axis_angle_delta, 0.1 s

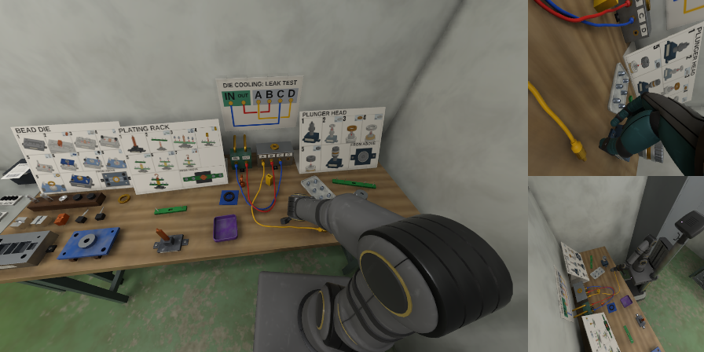R 371 -13 74, -12 -50 -86, 99 -12 -7, 13, tips 12 21 105, 13 57 105, 6 37 62. Base. Head 3 47. Camera 18 164 660, 68 4 -74, 6 -100 0

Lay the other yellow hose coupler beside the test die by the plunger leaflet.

position: -1.8 -1.1 -0.9; rotation: -0.07 0.06 -1.00 7.0; gripper: 1.3; thumb: 0.0 -0.1 0.0; index: 0.0 0.0 0.0; middle: 0.0 0.0 0.0
base: 0.0 0.0 0.0
